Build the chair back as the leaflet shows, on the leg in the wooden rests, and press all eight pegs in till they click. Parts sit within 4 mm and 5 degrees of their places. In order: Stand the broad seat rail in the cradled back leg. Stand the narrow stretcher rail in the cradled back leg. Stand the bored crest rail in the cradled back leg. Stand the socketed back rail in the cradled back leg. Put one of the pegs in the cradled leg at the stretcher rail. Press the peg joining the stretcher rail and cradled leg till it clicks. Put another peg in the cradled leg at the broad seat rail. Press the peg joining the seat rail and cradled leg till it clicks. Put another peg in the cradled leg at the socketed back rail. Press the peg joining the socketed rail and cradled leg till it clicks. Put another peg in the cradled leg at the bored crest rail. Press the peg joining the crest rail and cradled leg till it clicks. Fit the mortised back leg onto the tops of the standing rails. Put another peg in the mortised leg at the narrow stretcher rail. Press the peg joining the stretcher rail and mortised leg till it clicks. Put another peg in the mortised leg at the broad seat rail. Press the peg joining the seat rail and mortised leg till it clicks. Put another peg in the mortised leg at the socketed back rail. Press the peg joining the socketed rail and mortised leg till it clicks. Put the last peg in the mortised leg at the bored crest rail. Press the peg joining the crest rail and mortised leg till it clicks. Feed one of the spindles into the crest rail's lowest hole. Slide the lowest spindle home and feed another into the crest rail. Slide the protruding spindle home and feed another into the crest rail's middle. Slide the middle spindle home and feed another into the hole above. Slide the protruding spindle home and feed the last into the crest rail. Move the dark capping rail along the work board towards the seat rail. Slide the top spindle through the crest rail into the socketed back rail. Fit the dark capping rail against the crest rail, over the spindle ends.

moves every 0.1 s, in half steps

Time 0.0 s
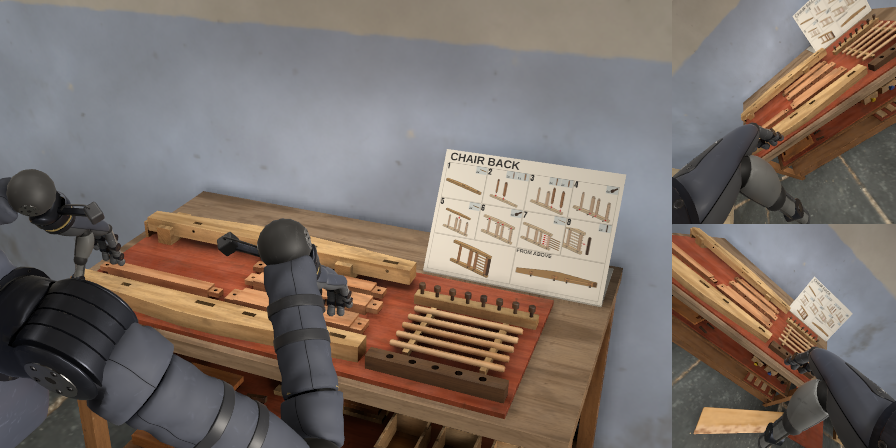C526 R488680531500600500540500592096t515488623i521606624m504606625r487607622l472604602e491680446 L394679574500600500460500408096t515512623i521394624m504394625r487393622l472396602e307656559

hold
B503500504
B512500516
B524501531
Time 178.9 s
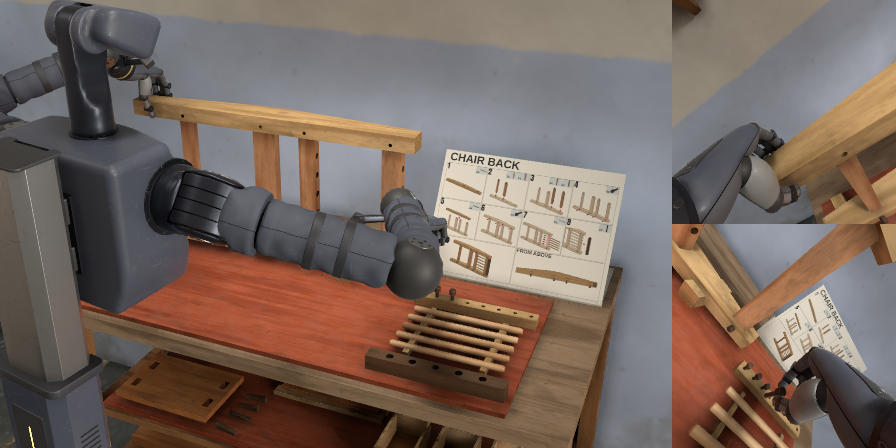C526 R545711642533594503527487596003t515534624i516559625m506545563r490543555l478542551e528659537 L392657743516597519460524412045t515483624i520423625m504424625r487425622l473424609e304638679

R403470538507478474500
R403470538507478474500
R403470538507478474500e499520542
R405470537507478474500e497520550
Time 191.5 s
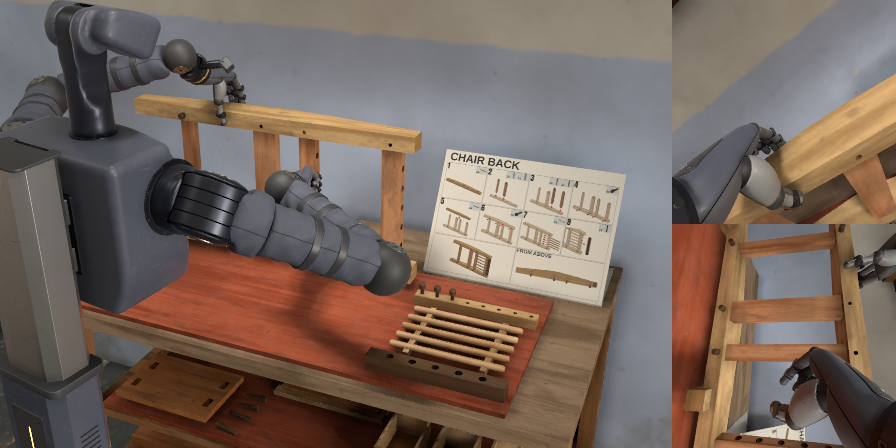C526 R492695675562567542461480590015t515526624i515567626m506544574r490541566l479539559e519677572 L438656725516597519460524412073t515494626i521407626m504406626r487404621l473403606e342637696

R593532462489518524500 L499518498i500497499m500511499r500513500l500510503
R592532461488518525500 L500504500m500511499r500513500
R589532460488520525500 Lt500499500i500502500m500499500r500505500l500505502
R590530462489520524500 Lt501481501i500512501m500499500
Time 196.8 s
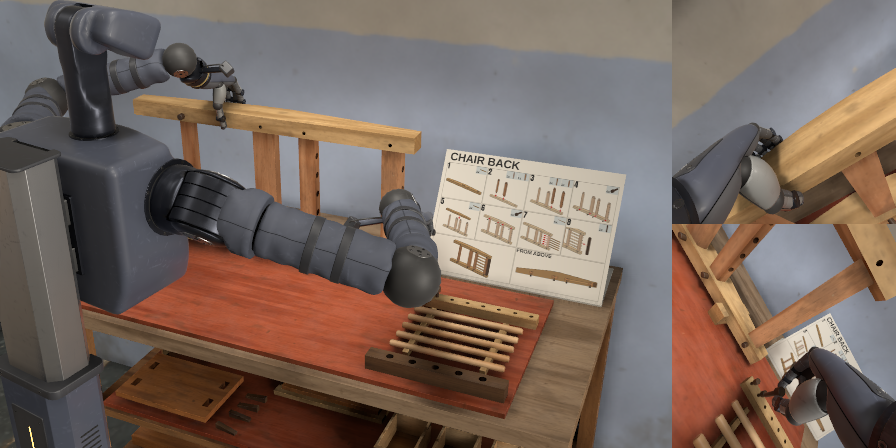C526 R539708645531594516506482598003t515534624i516558625m506545563r490543556l478542551e527660534 L438657725516597519460524412063t515492625i520413625m503414625r487415621l472414609e342638696

R414460533522486476500
R415458530522486476500
R415458530524488475500 Lt500457490m501512499r501507499l500502501
R416460532524488475500
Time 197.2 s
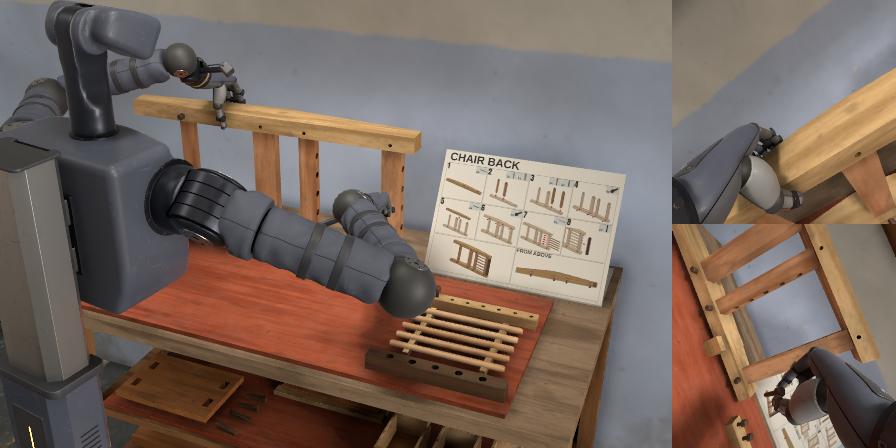C526 R520699653546582535491465593003t516534624i516558625m506545563r490544556l478542551e525666535 L438657725516597519460524412063t515492625i520413625m504414625r487415621l472414609e342638696

R416462532524486475500
R416462532524486475500
R416460532524486475500e483544540 Li500524497l500501500
R417460531524486475500e481544544
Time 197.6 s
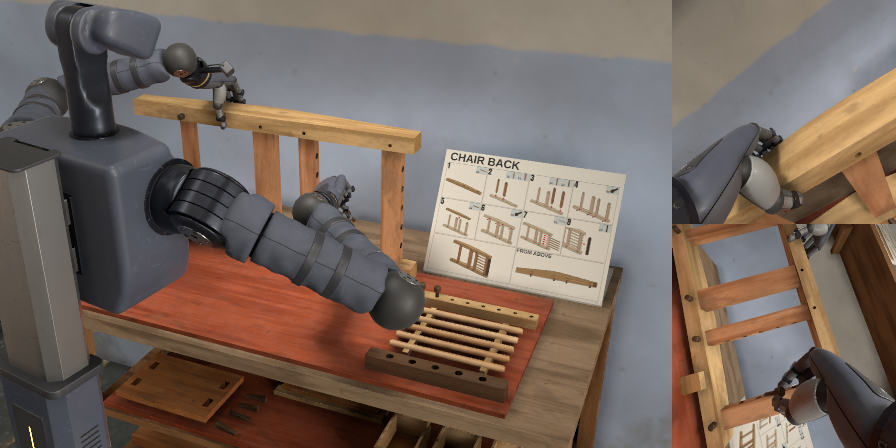C526 R502689660555563554474452584003t516534624i516558625m506545563r490544556l478542551e522676543 L438657725516597519460524412063t515492625i520413626m504414625r487415621l472414610e342638696

R417462531524488475500e476548547
R417462531522488476500
R417460534524486475500
R417462534524486475500
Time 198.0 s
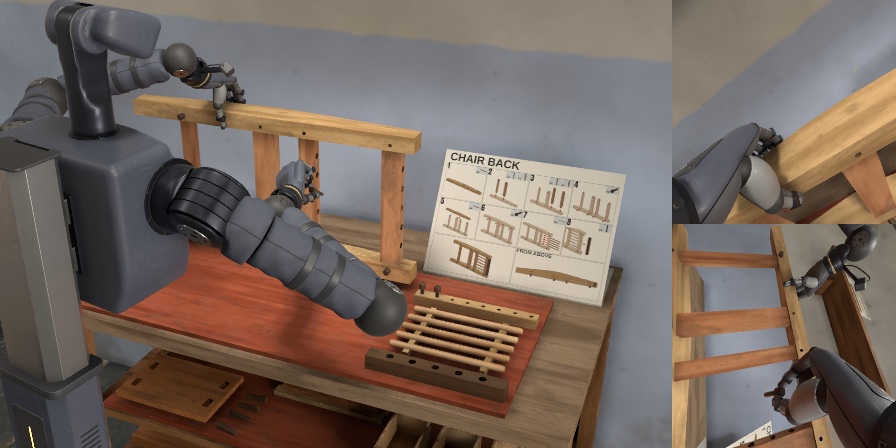C526 R484680668560541569456445571003t516534624i516558625m506545563r490544556l478542551e516686554 L438657725516597519460524412063t515492625i520413625m504414625r487415621l472414609e342638696

R418462533524486475500
R418462533524486475500e470528553
R418462533524486475500e470522556
R418462533524486475500e467520555
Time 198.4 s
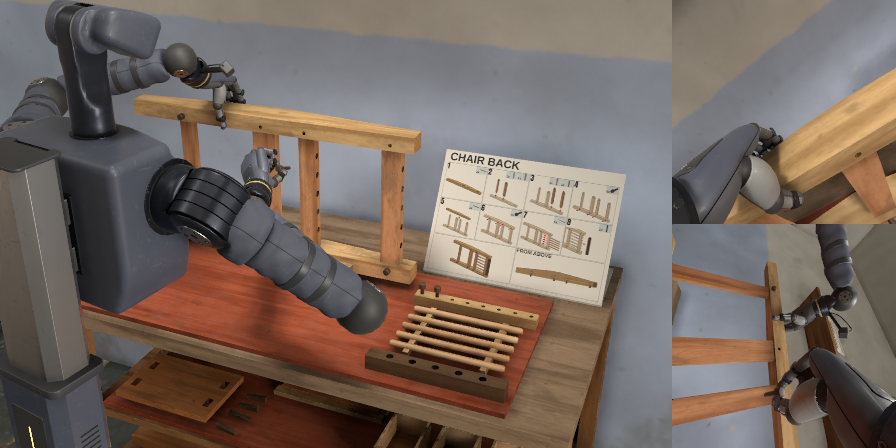C526 R466670676558516580438444556003t516534624i516558625m506545562r490544556l478542551e509693566 L438657725516597519460524412063t515492625i520413625m504414625r487415621l472414609e342638696

R420462531523486477500e467516555
R421462533522486476500e467510555
R426464537522486476500e470504556
R455472552517490482500e478496550
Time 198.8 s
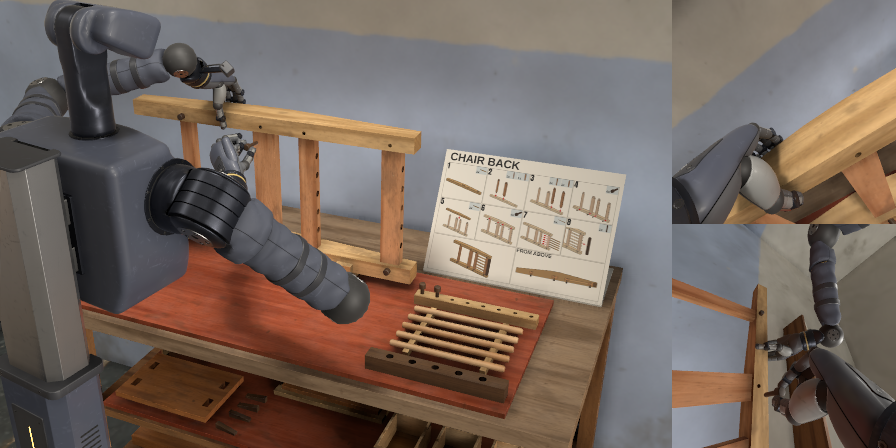C526 R449661685550493586424449540003t516534624i516558625m506545562r490544556l478542551e502696579 L438657725516597519460524412063t515492625i520413625m504414625r487415621l472414609e342638696

R486482562511494488500e487490545
R507492553507496496500e494488530
R512498536e498492516
R508500516
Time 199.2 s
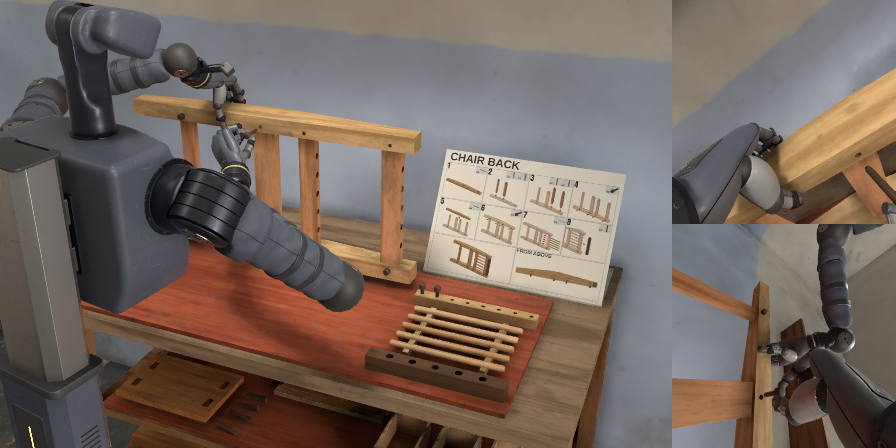C526 R450659695548487587422450537003t516534624i516558625m506545562r490544556l478542551e499694586 L438657725516597519460524412063t515492625i521413625m504414625r487415621l472414609e342638696

R503500505
hold
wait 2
R505498504
R507498507
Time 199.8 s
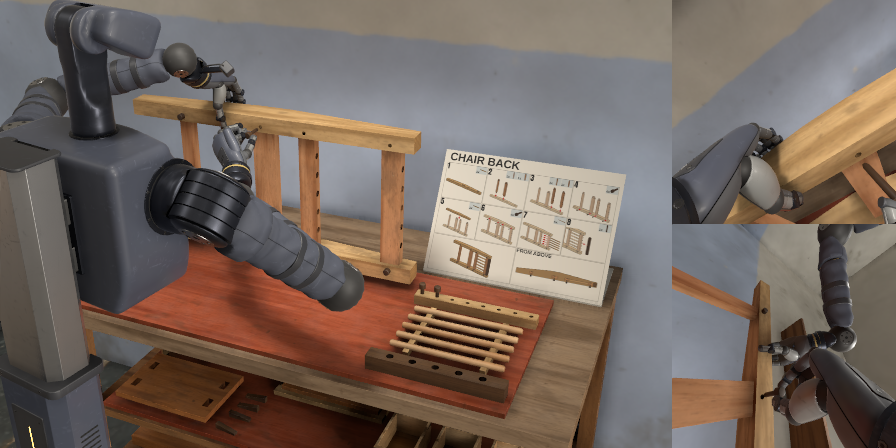C526 R450659695548488587422450537003t516534624i516558625m506545562r490544556l478542551e499694587 L438657725516597519460524412063t515492625i521413625m504414625r487415621l472414609e342638696

R508498509
R506498508
R506500508
R503500508
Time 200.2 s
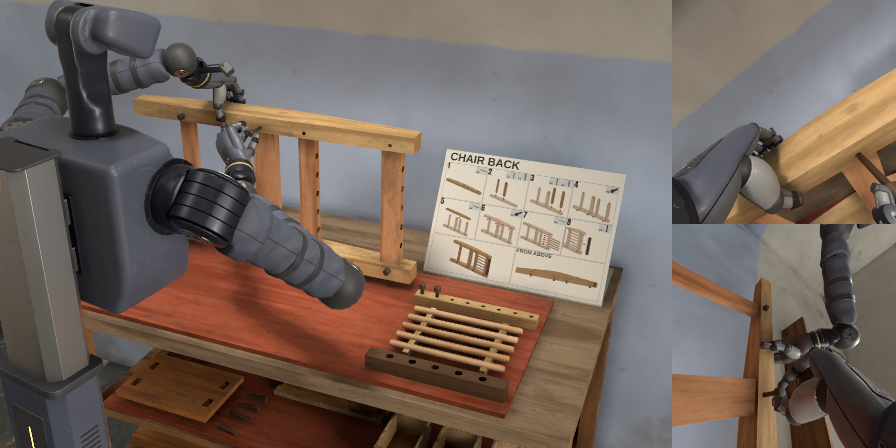C526 R452659697548488587422450537003t516534624i516558625m506545562r490544556l478542551e500693587 L438657725516597519460524412063t515492625i521413625m504414625r487415621l472414609e342638696

R503500508
R502500506
R502500503
R501500502
